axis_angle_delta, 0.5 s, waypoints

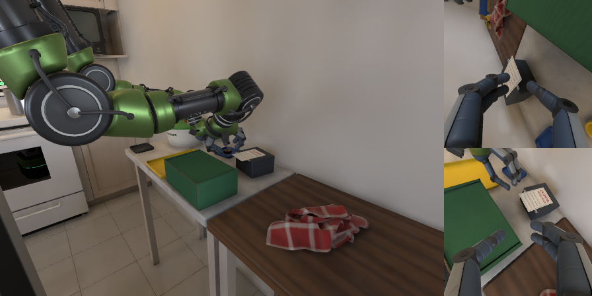R 552 12 175, 41 53 -74, 91 -31 28, 41, tips 0 -29 145, 12 28 147, -12 29 147. L 612 177 107, 49 -72 -49, -35 36 -87, 28, tips 0 23 146, 12 -22 146, -12 -22 147. Base. Camera 250 -603 436, 39 85 -36, 91 -42 -2

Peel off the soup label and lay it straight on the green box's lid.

right position: 0.0 0.0 0.0; gripper: 4.0; thumb: 0.0 0.0 0.0; index: 0.0 0.0 -0.1; middle: 0.0 0.0 0.0
left position: 2.1 -0.3 -1.4; rotation: -0.73 0.29 0.62 22.5; gripper: 2.8; thumb: 0.0 0.0 0.0; index: 0.0 0.0 0.0; middle: 0.0 0.0 0.0
base: 0.0 0.0 0.0
